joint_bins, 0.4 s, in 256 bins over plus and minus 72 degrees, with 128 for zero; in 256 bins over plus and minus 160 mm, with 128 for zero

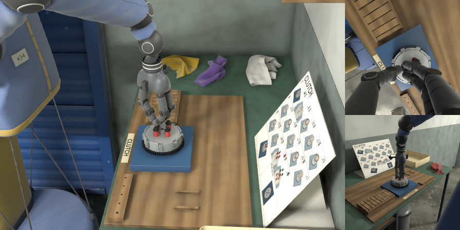R joints 131 25 -126 123 -57 22 -157, 630 -84 929, 1 0 -100, 94 -35 1, 0, tips 0 -12 177, 15 9 178, -15 10 178. Torso joints 553. Base. Camera 1049 -1318 1805, -23 80 -56, 96 26 -3

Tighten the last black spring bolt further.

124 130 134 128 122 127 195 0 128 132 126 128 125 127 128 126 127 127 128 128 128
